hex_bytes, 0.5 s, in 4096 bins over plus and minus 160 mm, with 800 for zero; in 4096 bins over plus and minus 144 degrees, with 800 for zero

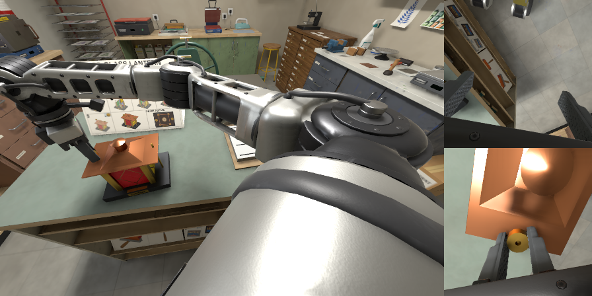R -367 317 274, 0 100 0, 70 0 -72, 24. L -247 160 -80, 0 100 0, -60 0 -80, 110. Base. Head -53 47. Camera 460, 0 73 69, 100 0 0

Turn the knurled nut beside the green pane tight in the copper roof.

7F58047FE8057FC841ADB800800800800800800000800800800800800
